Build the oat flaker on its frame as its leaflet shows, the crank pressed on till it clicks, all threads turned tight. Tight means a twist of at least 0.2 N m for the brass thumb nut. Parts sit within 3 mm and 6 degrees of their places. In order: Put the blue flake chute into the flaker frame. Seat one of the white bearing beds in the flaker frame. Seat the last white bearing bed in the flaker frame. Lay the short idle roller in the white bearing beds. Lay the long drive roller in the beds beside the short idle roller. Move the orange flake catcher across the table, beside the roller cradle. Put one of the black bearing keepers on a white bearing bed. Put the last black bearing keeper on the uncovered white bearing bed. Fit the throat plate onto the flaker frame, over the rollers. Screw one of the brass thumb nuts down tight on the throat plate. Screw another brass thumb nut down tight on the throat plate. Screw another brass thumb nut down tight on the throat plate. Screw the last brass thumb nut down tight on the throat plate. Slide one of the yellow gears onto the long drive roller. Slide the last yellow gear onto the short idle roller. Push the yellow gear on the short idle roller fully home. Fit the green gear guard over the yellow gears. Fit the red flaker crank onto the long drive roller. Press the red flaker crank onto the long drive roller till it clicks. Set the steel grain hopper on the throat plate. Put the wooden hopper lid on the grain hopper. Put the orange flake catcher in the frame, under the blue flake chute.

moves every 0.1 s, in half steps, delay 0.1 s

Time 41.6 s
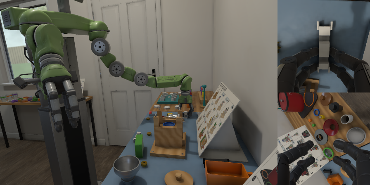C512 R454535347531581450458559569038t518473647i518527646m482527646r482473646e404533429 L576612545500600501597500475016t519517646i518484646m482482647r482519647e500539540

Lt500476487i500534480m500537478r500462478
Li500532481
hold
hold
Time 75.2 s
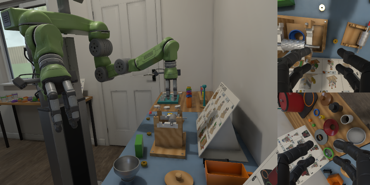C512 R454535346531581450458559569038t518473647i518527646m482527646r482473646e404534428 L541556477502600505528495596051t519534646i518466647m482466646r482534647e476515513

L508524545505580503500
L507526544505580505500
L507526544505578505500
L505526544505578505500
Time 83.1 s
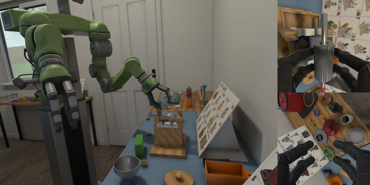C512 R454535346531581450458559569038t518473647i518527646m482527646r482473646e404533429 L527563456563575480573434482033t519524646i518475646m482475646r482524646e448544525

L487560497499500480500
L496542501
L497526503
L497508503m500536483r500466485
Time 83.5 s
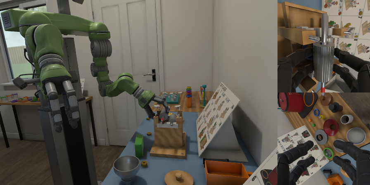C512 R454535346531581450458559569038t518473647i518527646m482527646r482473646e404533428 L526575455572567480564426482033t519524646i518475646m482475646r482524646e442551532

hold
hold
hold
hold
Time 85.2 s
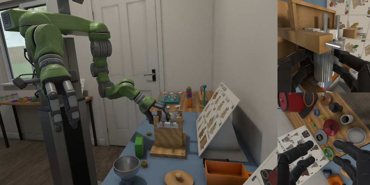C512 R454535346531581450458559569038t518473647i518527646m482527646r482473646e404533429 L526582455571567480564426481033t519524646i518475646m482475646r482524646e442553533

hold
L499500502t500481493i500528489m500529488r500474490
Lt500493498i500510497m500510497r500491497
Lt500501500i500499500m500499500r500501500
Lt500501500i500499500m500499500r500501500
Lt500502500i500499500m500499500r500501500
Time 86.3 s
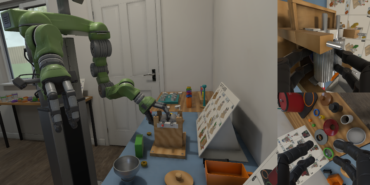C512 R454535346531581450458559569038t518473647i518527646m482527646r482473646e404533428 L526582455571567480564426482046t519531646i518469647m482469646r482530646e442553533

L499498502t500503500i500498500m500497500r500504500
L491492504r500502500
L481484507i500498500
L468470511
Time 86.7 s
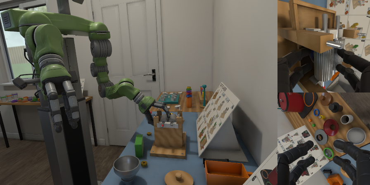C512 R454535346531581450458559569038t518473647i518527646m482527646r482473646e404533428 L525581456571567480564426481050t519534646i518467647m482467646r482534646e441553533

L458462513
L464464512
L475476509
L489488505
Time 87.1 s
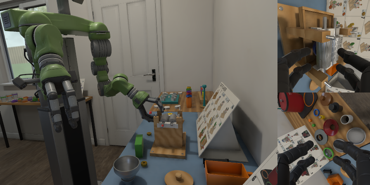C512 R454535347531581450458559569038t518473647i518527646m482527646r482473646e404533428 L518575458571567480564426482051t519534646i518467647m482466646r482534646e439551537

hold
hold
hold
hold
hold
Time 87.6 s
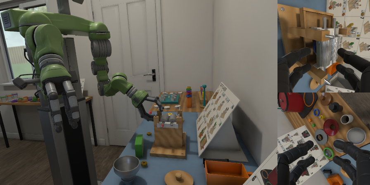C512 R454535346531581450458559569038t518473647i518527646m482527646r482473646e404533428 L517574458571567480564426482051t519534646i518467647m482466646r482534646e439551537

hold
L499500502
hold
L499500502
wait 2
L499486502
L499468504
L502438506
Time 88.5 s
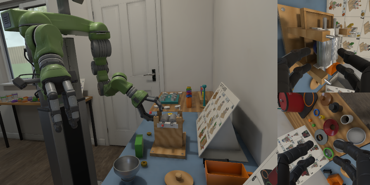C512 R454535346531581450458559569038t518473647i518527646m482527646r482473646e404533428 L517573458571567480564426482051t519534646i518467647m482466646r482534646e439551538

L502410508
L504384509
L505374511
L508372516501498502500e524464457
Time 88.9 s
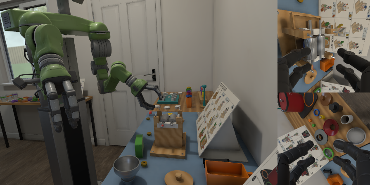C512 R454535346531581450458559569038t518473647i518527646m482527646r482473646e404533428 L517556459571567480564426481051t519534646i518467647m482466646r482534646e441546534

L513382526501496502500e528470451
L522398538501496504500e533478454
L530416552501494504500e533482462
L539436570502492506500e535486474
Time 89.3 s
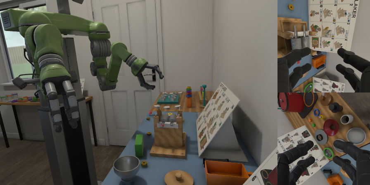C512 R454535346531581450458559569038t518473647i518527646m482527646r482473646e404533428 L520532464571568481566427482051t519534646i518467647m482466646r482534646e446540526

Re501498498 L547452583502492506500e538490486
Re500496500 L557472597502490508500e539492498
L563486607502490508500
L567494615503488510500
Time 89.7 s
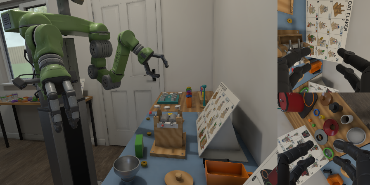C512 R454535346531581450458559569038t518473647i518527646m482527646r482473646e404533428 L530522480568571485570430485051t519534646i518467647m482466646r482534646e453538523

L568498617503488510500
L568498617502488508500
L570498616502488508500
L570498616502488508500
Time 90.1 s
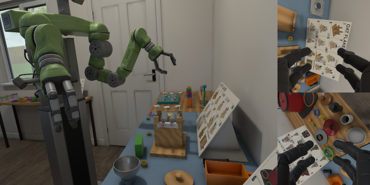C512 R454535347531581450458559569038t518473647i518527646m482527646r482473646e404533429 L544522504564576490576435490051t519534646i518467647m482466646r482534646e461535527

L567506613504488507500
L554534593503490505500
L539562570503492503500
L524570545502494501500
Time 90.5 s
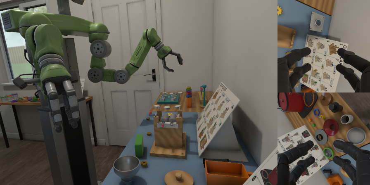C512 R454535347531581450458559569038t518473647i518527646m482527646r482473646e404533429 L558524526560580496580440495051t519534646i518467647m482466646r482535646e471532533

L512560524
L504536507
hold
hold
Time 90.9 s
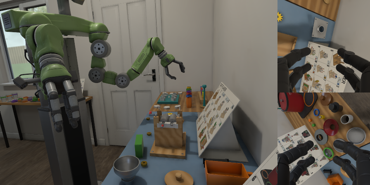C512 R454535347531581450458559569038t518473647i518527646m482527646r482473646e404533429 L562536533559581498581441496051t519534646i518467647m482466646r482534646e470539535

hold
hold
hold
B500499502
B501498509
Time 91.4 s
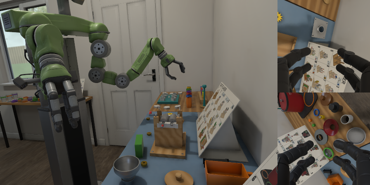C512 R454535347531581450458559569038t518473647i518527646m482527646r482473646e404533429 L562536532559581499581441496051t519534646i518467647m482466646r482534646e470540535

B501495518
B502492528
B503489538
B504486548
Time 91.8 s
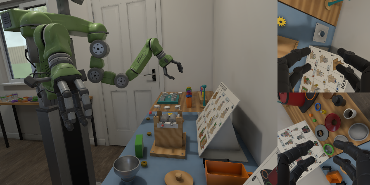C512 R463535348534581452454559566038t518473647i518527646m482527646r482473646e407533427 L559537540559581502581441501051t519534646i518467647m482466646r482534646e468540537

B504484556
B505482563
L496498501 B506480569
B506479574
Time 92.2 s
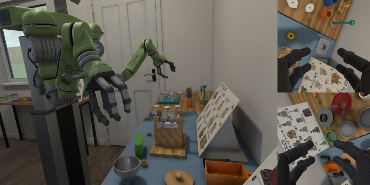C512 R486535354542581459443559558038t518473647i518527646m482527646r482473646e417533423 L549536559558581512579441515051t519534646i518467647m482466646r482534646e460540541

B507478579
B507477582
B507476585
B507476585
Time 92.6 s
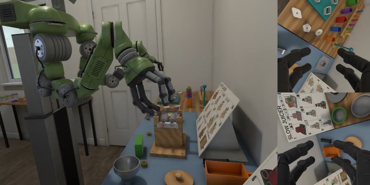C512 R516535369550581469432559543038t518473647i518527646m482527646r482473646e433533420 L531536583554581525574441532051t519534646i518467647m482466646r482534646e448540544

B507475585
B507476582
B507477580
B507479576
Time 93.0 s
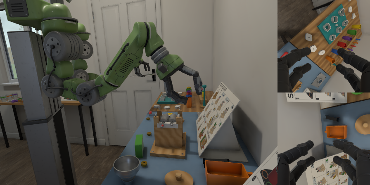C512 R543535391556581482423559526038t518473647i518527646m482527646r482473646e450533420 L506536602546581537564441549051t519534646i518467647m482466646r482534646e435540545

B506480571
B505482564
B504483557
B504486549
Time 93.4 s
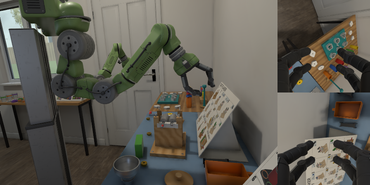C512 R561535414558581493420559510038t518473647i518527646m482527646r482473646e464533424 L482536613538581545553441561051t519534646i518467647m482466646r482534646e424540543

B503488541
B502491531
B501494521
B501497511
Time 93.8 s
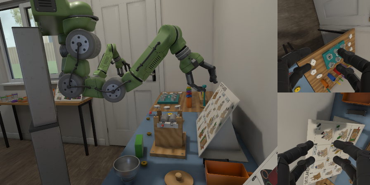C512 R569535427559581500419559501038t518473647i518527646m482527646r482473646e472533428 L469536617533581549546441566051t519534646i518467647m482466646r482534646e417540541

hold
hold
hold
hold
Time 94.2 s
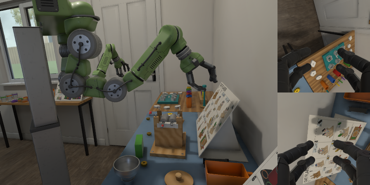C512 R569535429559581501419559500038t518473647i518527646m482527646r482473646e473533429 L467536618532581550545441567051t519534646i518467647m482466646r482534646e416540541

hold
R500502492497496503500t500494500i500506500m500506500r500494500
R501506481493490506500t500488500i500512500m500512500r500488500e513496494
R505512465487478512500t500484500i500516500m500516500r500484500e526494489
R510518450480468518500t500483500i500518500m500518500r500482500e539490483
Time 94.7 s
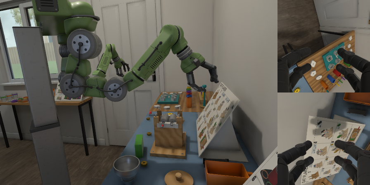C512 R570536428557582501418557496049t518467647i518532646m482532646r482468646e474533428 L467536618532581550545441567051t519534646i518467647m482466646r482534646e417540541

R514524436475458523500t500487500i500515500m500515500r500485500e550486477
R516532428474450526500e549474473 Le500502500
R515542424474446527500
R514552426478446526500
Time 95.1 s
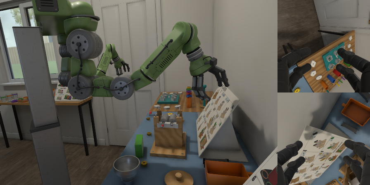C512 R572541415543590501416541464084t518450647i518550647m482550647r482450647e483530423 L467536618532581550545441567051t519534646i518467647m482466646r482534646e417540541

R513564430482448525500
R511576433483450523500
R512590437485452523500
R513600439489452521500
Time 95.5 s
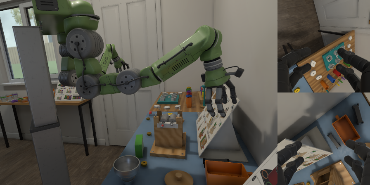C512 R575555401524597501431518430087t518449647i518551647m482551647r482449647e491524417 L467536618532581550545441567051t519534646i518467647m482466646r482534646e417540541

R513604439491452521500
R511606441492454519500
R509606446494458518500
R507600455496464516500
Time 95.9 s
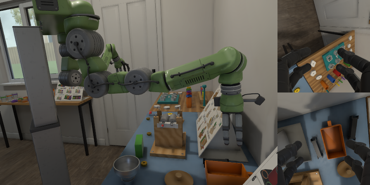C512 R577576388507600501457504410087t518449647i518552647m482551647r482449647e500524411 L467536618532581550545441567051t519534646i518467647m482466646r482534646e417540541

R505582472498478507500
R501560489
R498532501
hold
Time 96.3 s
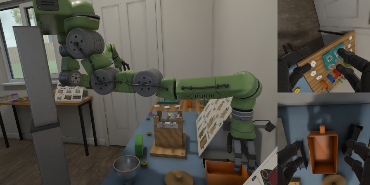C512 R578594381499600501473500404087t518449647i518552647m482551647r482449647e506525407 L467536617532581550545441567051t519534646i518467647m482466646r482534646e417540541

hold
hold
R498500501500498500500
hold
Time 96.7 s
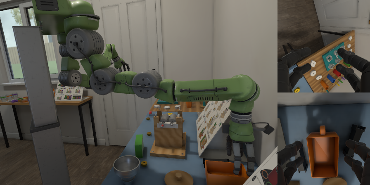C512 R578595382500600500472500404087t518449647i518552647m482551647r482449647e506526408 L467536618532581550545441567051t519534646i518467647m482466646r482534646e417540541

R498510501e502494501
R497528503
R497544503
R496550501
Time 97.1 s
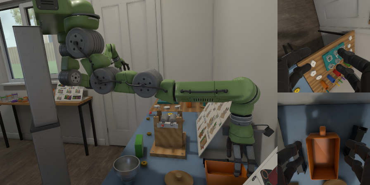C512 R578598382500600500473500404087t518449647i518552647m482551647r482449647e506526407 L467536618532581550545441567051t519534646i518467647m482466646r482534646e416539540

R498542501t500507500i500494500m500494500r500506500
R498530501i500489500m500490500r500510500
R498516501i500495500m500495500r500505500
Rt500496500i500499500m500499500r500505500
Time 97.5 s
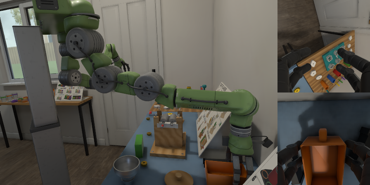C512 R578607382499600500473500404077t518454647i518547647m482547647r482453647e507529407 L467536618532581550545441567051t519534646i518467647m482466646r482534646e416539540

Rt500506499i500486499m500486499r500514499
Rt500517498i500471496m500471496r500529496
Rt500527496i500460491m500460491r500540491
Rt500525496r500540491
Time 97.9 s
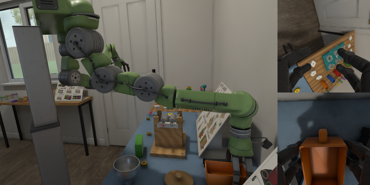C512 R578608382500600500473500404074t518455647i518545646m482544646r482455646e507529407 L467536618532581550545441567051t519534646i518467647m482466646r482534646e416539540

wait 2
R496480501
R497458503
R494426510496506493500
R485404523494512487500
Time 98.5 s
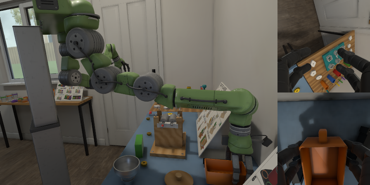C512 R578605382500600500473500404073t518455647i518544646m482544646r482455646e506529408 L467536618532581550545441567051t519534646i518467647m482466646r482534646e416539540

R473390540491522480500
R468384552488530472500
R464382559489536468500
R464382561493536467500
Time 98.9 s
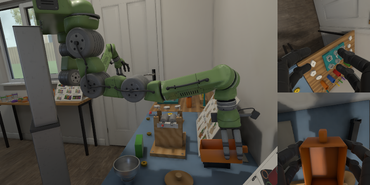C512 R575584389515599493460499408073t518455647i518544646m482544646r482455646e492531415 L467536618532581550545441567051t519534646i518467647m482466646r482534646e416539540

R464386561495534466500
R464390561498534468500
R463400564503532470500
R461414570510530475500
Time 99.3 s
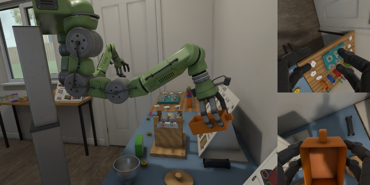C512 R568560401536592482439509421073t518455647i518544646m482544646r482455646e476534424 L467536618532581550545441567051t519534646i518467647m482466646r482534646e416539540

R454434578520528482500
R450450586526526489500
R446468595534524495500
R444484602540524504500
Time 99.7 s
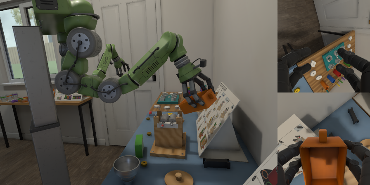C512 R559545417546588484427526437073t518455647i518544646m482544646r482455646e467534428 L467536618532581550545441567051t519534646i518467647m482466646r482534646e416539540

R441500605544522511500
R438508609548520516500
R436512612549520520500
R436512612548522525500
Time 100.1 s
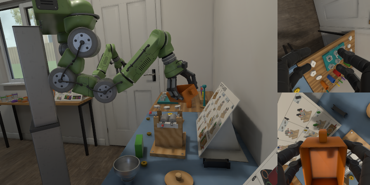C512 R547544440541591504417538459073t518455647i518544646m482544646r482455646e461534430 L467536618532581550545441567051t519534646i518467647m482466646r482534646e416539540

R436514612548522527500
R436514612546520527500
R436514612545520529500
R436514610542520532500e489526507
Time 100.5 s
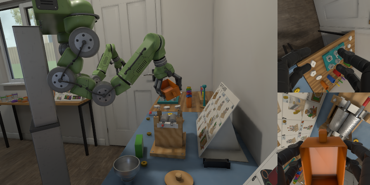C512 R534547464528592529407533485073t518455647i518544646m482544646r482455646e459538431 L467536618532581550545441567051t519534646i518467647m482466646r482534646e416539540

R439522605535518532500
R441532598527518532500
R444546587514516529500
R448562576501516527500
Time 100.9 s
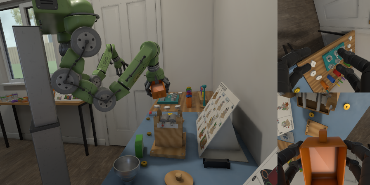C512 R522552486514587547401513505073t518455647i518544646m482544646r482455646e458545433 L467536618532581550545441567051t519534646i518467647m482466646r482534646e416539540

R454578562487514522500
R457592551476514519500
R461608541464514514500
R465616532455514510500
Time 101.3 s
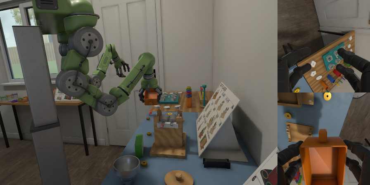C512 R512567500504592539401498515073t518455647i518544646m482544646r482455646e457551436 L467536618532581550545441567051t519534646i518467647m482466646r482534646e416539540

R468618527455512508500
R471610522458510505500
R479592514472506503500
R489572505486502502500
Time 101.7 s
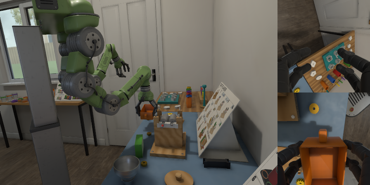C512 R505592505500600507403498525073t518455647i518544646m482544646r482455646e459553443 L467536618532581550545441567051t519534646i518467647m482466646r482534646e416539540

R494548500496500499500
R498526499
R498510499502500499500
R499502498
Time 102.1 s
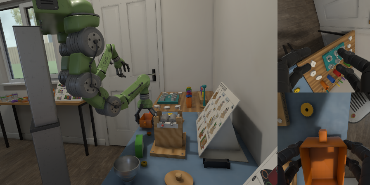C512 R504604506500600500403500526073t518455647i518544646m482544646r482455646e459556445 L467536618532581550545441567051t519534646i518467647m482466646r482534646e416539540

hold
hold
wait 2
R501498496
hold
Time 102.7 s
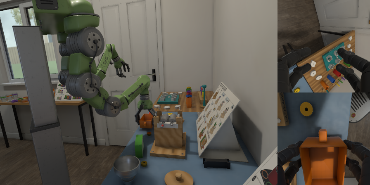C512 R504604506500600500403500526073t518455647i518544646m482544646r482455646e459556445 L467537618532581550545441567051t519534646i518467647m482466646r482534646e416539540

R501498498
hold
hold
R499502498
R499508498
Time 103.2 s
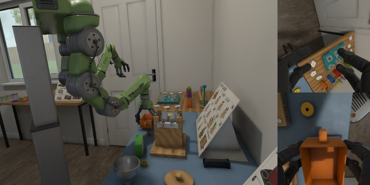C512 R504604506500600500403500526073t518455647i518544646m482544646r482455646e459556445 L467537618532581550545441567051t519534646i518467647m482466646r482534646e416539540

R499512498499500498500
R499514498e498498499
R499514498499502498500
R499510496
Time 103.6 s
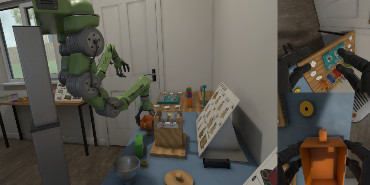C512 R504607506501600500403501526073t518455647i518544646m482544646r482455646e459556444 L467536618532581550545441567051t519534646i518467647m482466646r482534646e416539540

hold
hold
hold
R498500499t500512499i500480498m500480498r500521498
